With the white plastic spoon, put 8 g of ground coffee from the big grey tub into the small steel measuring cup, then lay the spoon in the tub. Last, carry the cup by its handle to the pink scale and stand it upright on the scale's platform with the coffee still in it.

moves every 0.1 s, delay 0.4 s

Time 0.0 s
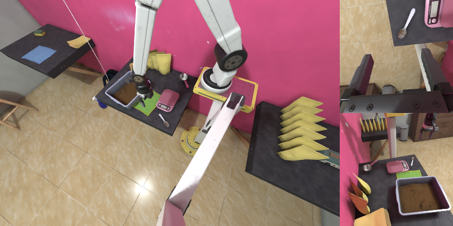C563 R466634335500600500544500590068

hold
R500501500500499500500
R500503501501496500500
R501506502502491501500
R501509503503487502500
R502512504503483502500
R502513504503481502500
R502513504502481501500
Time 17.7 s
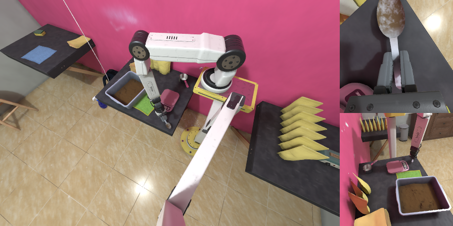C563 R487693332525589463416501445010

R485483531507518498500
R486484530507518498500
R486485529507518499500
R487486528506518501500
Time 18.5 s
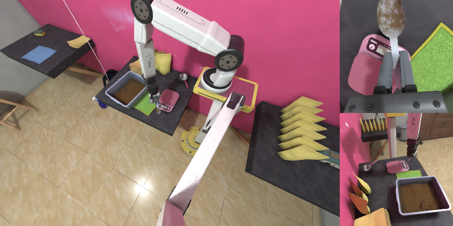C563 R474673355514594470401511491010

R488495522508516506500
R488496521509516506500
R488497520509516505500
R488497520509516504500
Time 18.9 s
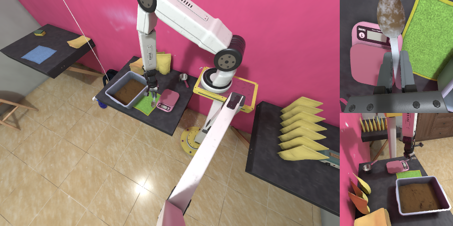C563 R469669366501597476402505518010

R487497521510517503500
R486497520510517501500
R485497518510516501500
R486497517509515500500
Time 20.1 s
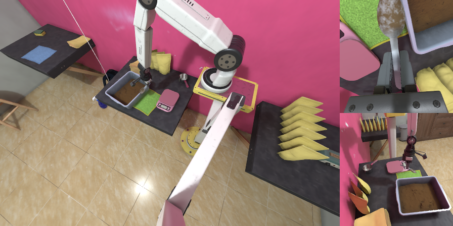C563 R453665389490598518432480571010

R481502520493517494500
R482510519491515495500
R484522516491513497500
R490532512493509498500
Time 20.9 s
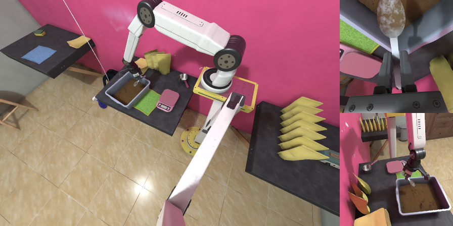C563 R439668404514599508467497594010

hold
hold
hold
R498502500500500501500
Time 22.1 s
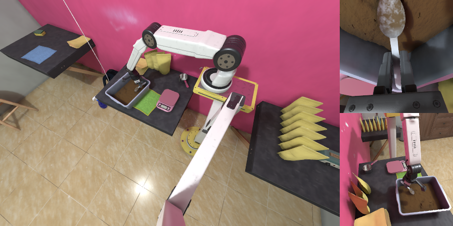C563 R436687405512599504470500595010

R484506496498500506500
R483502495499500504500
R484502495499500503500
R490501496
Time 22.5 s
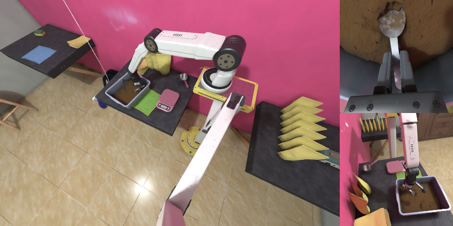C563 R431693404499600499470500596010

hold
R500500500
hold
hold
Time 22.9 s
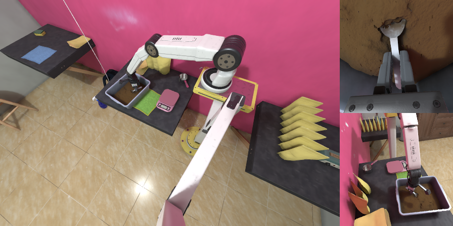C563 R424694402493600498470500595010

hold
hold
hold
R495495499499500502500
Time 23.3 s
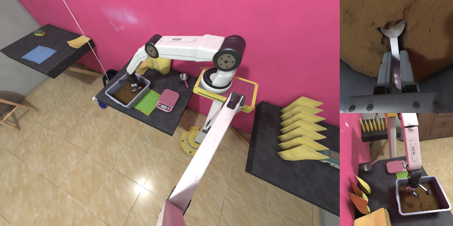C563 R424694401493600498470500596010

R492489498498500504500
R493483498498500506500
R497479499499501506500
R501478497500506506500
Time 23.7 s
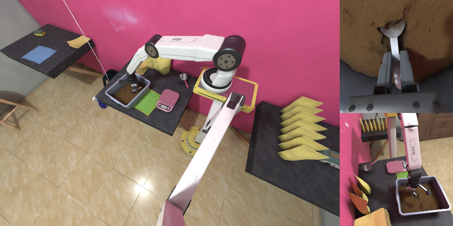C563 R424694401493600497470500596010

R503479494502512505500
R504483491503516505500
R504487490503517505500
R504490490503518505500
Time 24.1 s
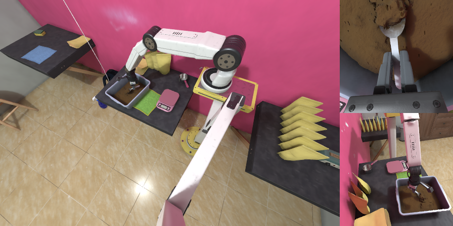C563 R421686401484599496472500596010

R503491490502518506500
R503492491502517508500
R503492491501517509500
R503492492500516510500
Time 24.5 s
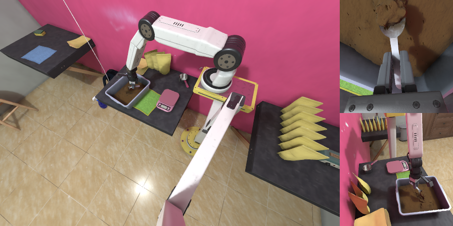C563 R423680397477597504495495600010

R505493493499516511500
R516494497498515510500
R529496502497513507500
R540497509498511504500
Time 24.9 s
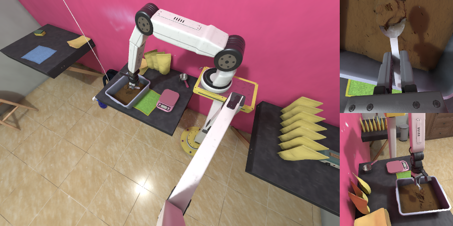C563 R424676393468594513521494598010

R547499512499510501500
R550500513500510500500
R551500514500510500500
R551500514500509500500
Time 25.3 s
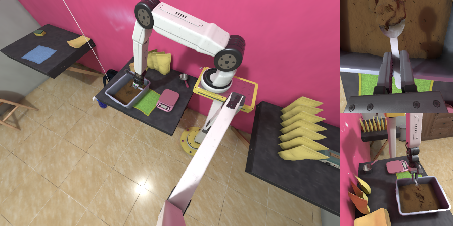C563 R433674393459590518541500591010

R550501513500509499500
R549501513500510499500
R548501514500511499500
R547503513500511499500
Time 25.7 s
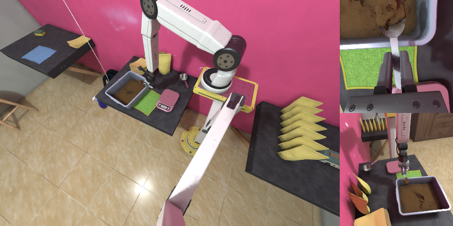C563 R454674398462589523554501584010

R546504512499511498500
R546505512498511498500
R545505512497512498500
R544506512497512497500
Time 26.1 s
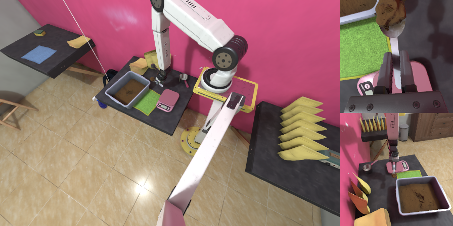C563 R475674404466590529566501576010

R543507513497512497500
R542507513497512497500
R542507513497513498500
R542507513497513498500
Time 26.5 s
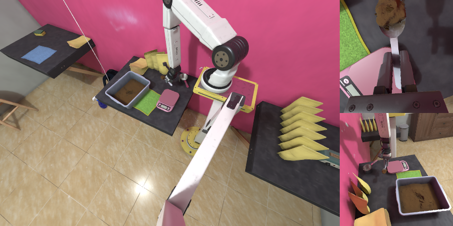C563 R494676409474591531577501563010

R542507512497512498500
R540507511498512498500
R537507510498511499500
R528505508499509499500
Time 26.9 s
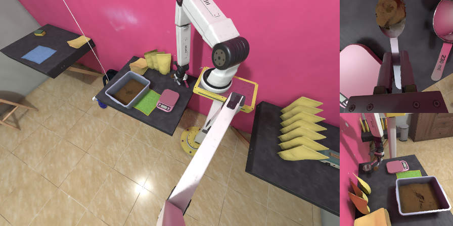C563 R512679415483594530588501548010

R518503505499506499500
R509502502
hold
hold
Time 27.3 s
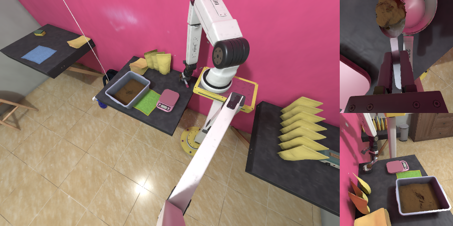C563 R529682419489595529594501533010

hold
hold
hold
R500499500498499500500
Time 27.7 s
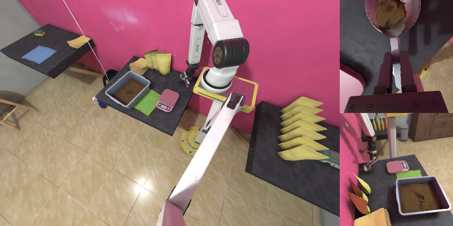C563 R532683420491595529595500530010

R501498501496498499500
R502496502492496497500
R502495502488494496500
R503494504486492495500
R503494503485492494500
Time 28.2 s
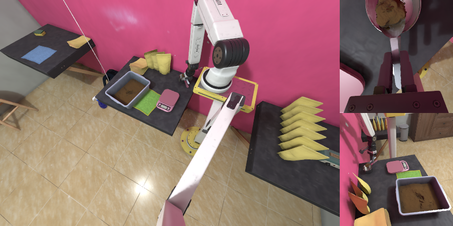C563 R532683420491596528595500530010

R503493504485492493500
R502493504485492492500
R502494505486492491500
R501494506486492491500
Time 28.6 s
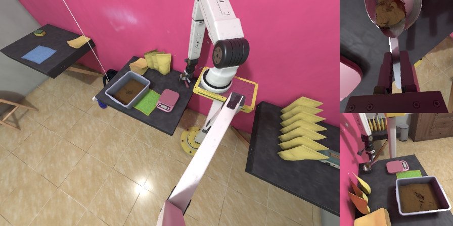C563 R533680421495599510592500540010

R501494505486492490500
R500494505486492490500
R500495505487492490500
R500496506487492490500
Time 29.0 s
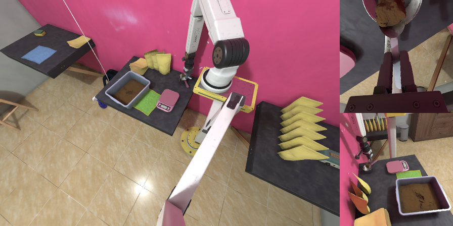C563 R534678423506599491587499549010

R499496506487492489500
R499495506487492489500
R498495506487492489500
R498496506487493489500
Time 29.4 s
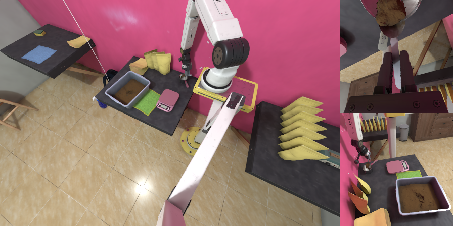C563 R534675425522594473581498559010

R498498506488493489500
R498498506490494491500
R498498503494496494500
R499499501
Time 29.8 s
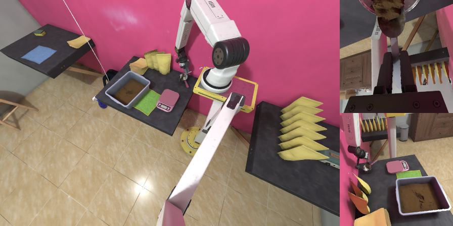C563 R534673428540582460573498568010

hold
hold
hold
hold
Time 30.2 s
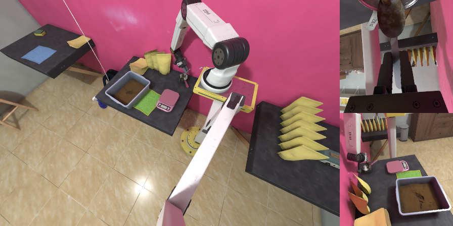C563 R533672430553570453567499574010

hold
R500500501498499499500
R499499502497498498500
R499494501498498498500
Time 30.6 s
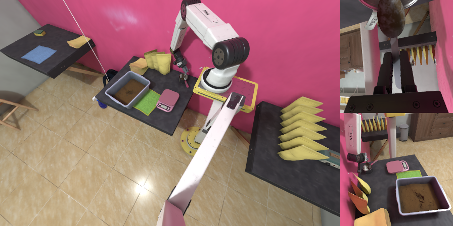C563 R533672430554570453567499575010

R498487500
R490479497499496502500
R479474493499492505500
R469480490499487507500
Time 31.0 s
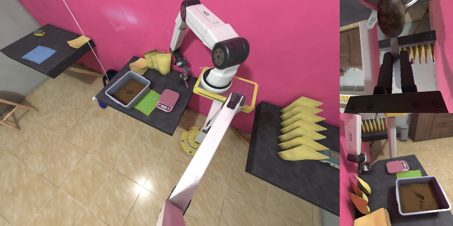C563 R533672430556568452566500575010

R463489487499484508500
R460494486500483508500
R460495486500484509500
R460495486500484510500
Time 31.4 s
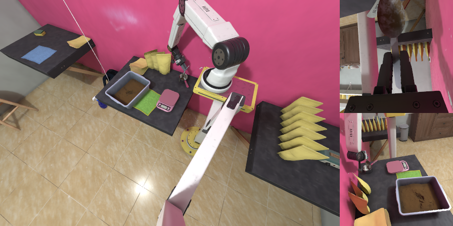C563 R528664429557569455560502580010

R460496486500484510500
R460498487499484509500
R459499487499483509500
R458501487499483509500
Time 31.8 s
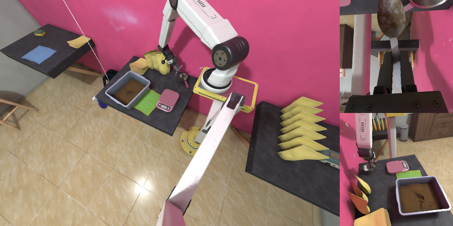C563 R512661424558575468539509592010

R458502487499484509500
R457502487499484509500
R457502488499483509500
R457503488499483509500
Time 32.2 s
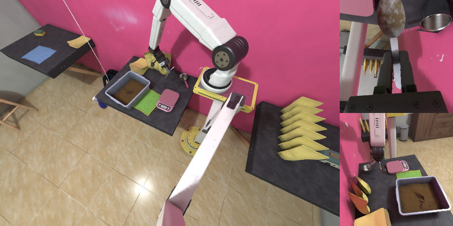C563 R495659418553583481514513598010

R457503488499484510500
R456503488499484510500
R456503488500483510500
R456503488501483510500
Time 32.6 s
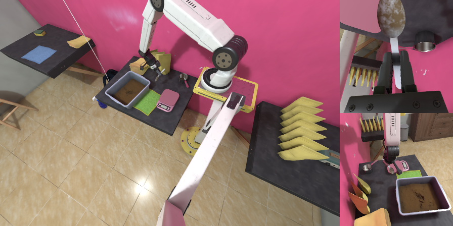C563 R475660412544590493485515598010

R456503488501484510500
R455505488501484510500
R457508488501485509500
R465520490501487508500
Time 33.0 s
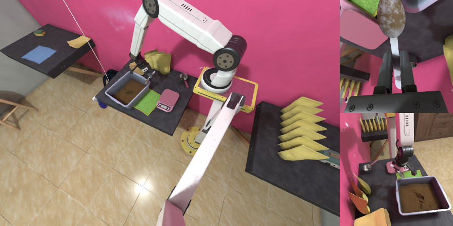C563 R458661407533594501463512592010

R474531493501491506500
R486537496500495504500
R495535498
R500527500
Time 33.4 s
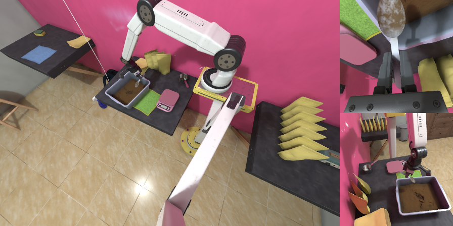C563 R440664402519598508441504581010

R501517500
R501508500
hold
hold
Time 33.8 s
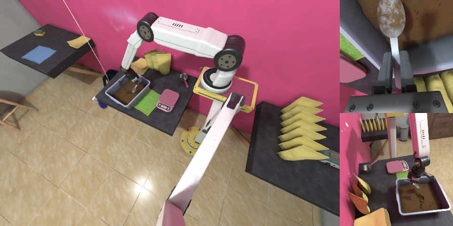C563 R432678400512599510434500575010

R500500500
hold
R500501500
R499503499
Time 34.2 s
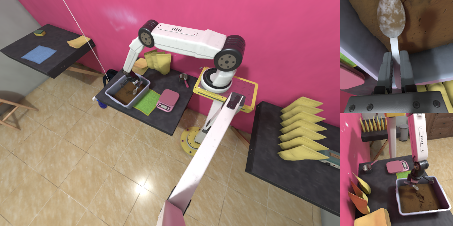C563 R432682400511599510434500575010

R497508498499500501500
R495512496499500502500
R494515495498500503500
R494517494497500504500
R493517494495500506500
R491515492492500509500
